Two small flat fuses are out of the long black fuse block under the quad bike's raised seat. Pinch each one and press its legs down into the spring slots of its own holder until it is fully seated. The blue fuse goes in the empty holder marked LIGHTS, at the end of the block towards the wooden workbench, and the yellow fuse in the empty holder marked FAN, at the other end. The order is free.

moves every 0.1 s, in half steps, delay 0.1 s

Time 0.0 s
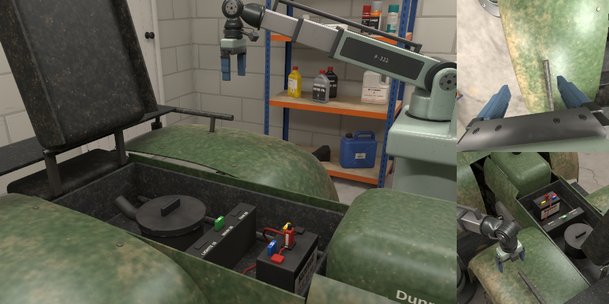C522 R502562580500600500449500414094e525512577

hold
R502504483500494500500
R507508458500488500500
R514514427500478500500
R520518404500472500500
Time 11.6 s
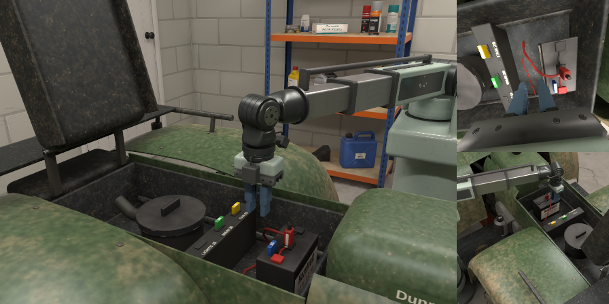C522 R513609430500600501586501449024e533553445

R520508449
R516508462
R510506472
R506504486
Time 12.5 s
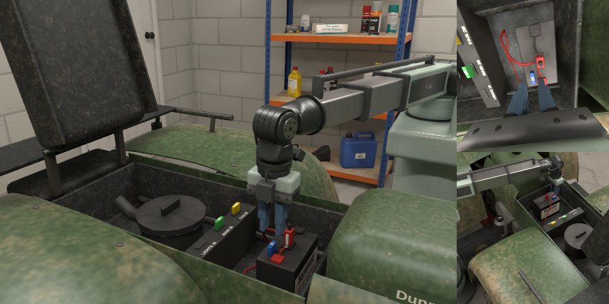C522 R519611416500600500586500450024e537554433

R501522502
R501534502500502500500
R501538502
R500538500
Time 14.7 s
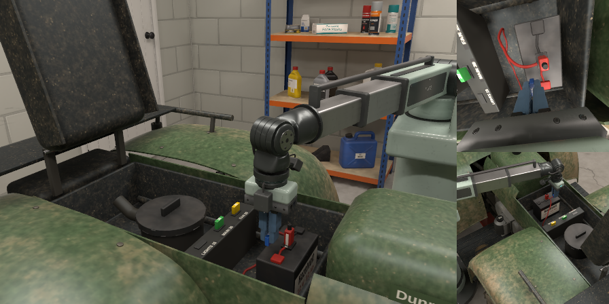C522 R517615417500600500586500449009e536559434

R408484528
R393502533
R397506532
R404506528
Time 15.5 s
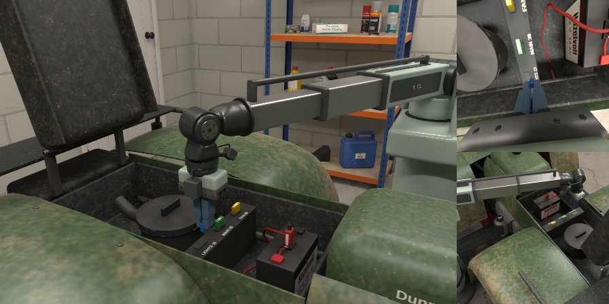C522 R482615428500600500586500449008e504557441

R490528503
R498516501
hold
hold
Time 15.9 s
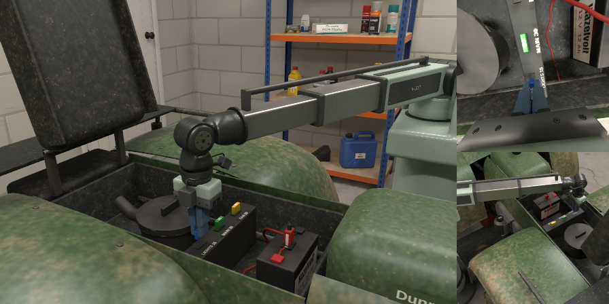C522 R480620428500600500586500449008e501562442

hold
R500508500
R500518500
R500522500
R500518500
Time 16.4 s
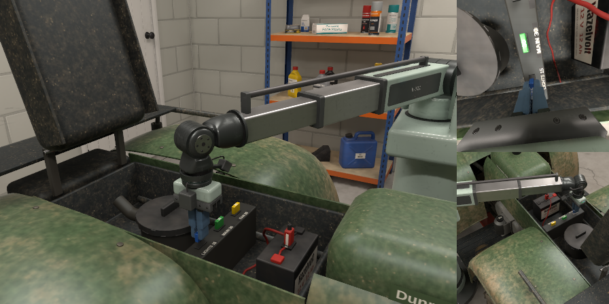C522 R480622428500600500586500449008e501564442

R500512500
R500510500
R500512500
R500516500
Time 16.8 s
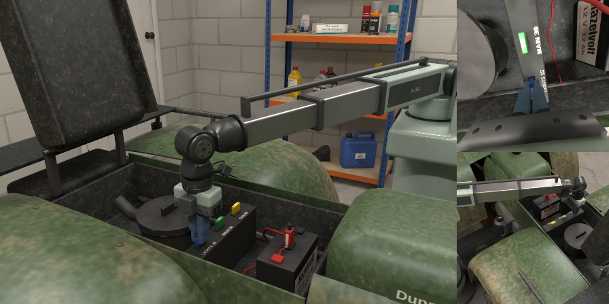C522 R480624428500600500586501449008e501566442

R500522500
R500524500
R500528500
hold
R500522500
R500514500
R500506500
R500500500
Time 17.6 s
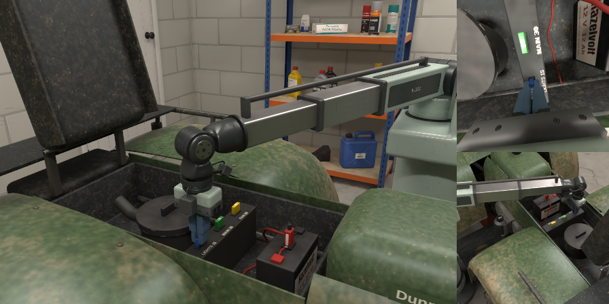C522 R480625428500600500586500449008e500567442

R500498500
hold
hold
R500500500500502500516
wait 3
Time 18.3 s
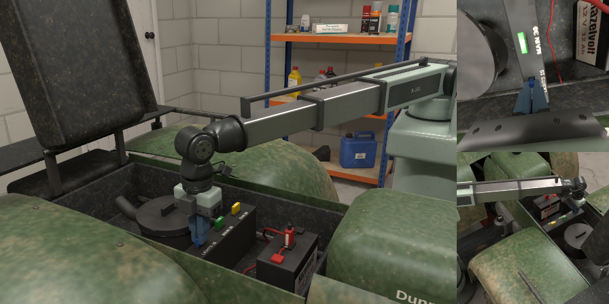C522 R480625428500600500586500449008e500567442

R500502500500500500500
hold
R500500500
hold
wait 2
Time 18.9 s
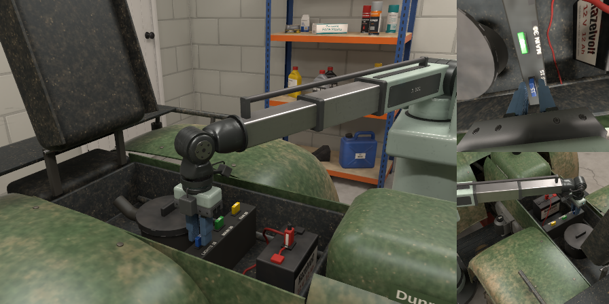C522 R480625428500600500586500448024e500567442

R500486500500500500514
R500468500500500500540
R500448500500500500540
R500434500500500500540
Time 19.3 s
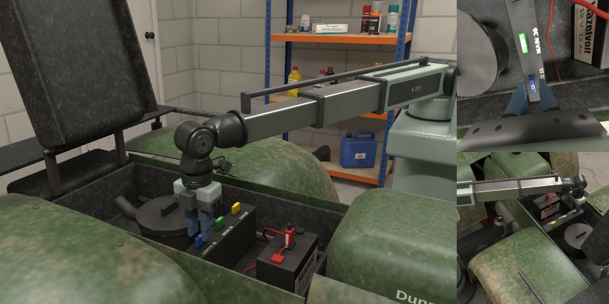C522 R480621428500600500586500448032e500564442

R500424500500500500540
R500422500500500500540
R500432500500500500540
R499446498
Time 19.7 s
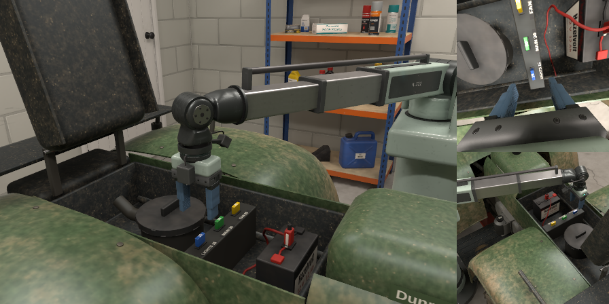C522 R480605428500600500586500448068e501551442

R500462500
R500472500
R500486500
hold
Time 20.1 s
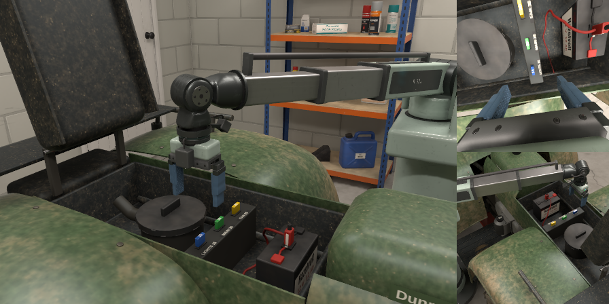C522 R480597428500600500586500448094e501543442

hold
hold
R500500500
hold
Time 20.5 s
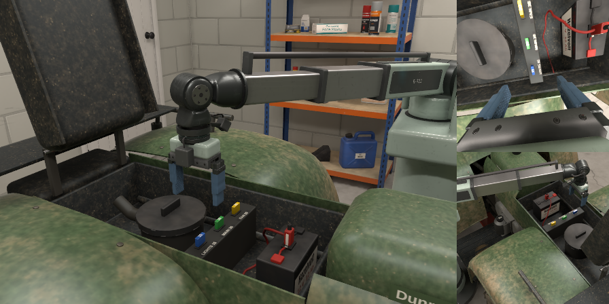C522 R480597428500600500586500448094e500542442

hold
hold
hold
hold
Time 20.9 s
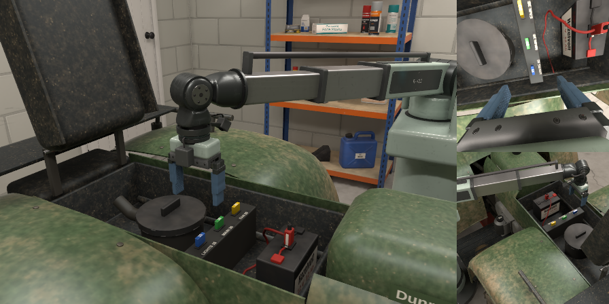C522 R480597428500600500586500448094e500542442

done
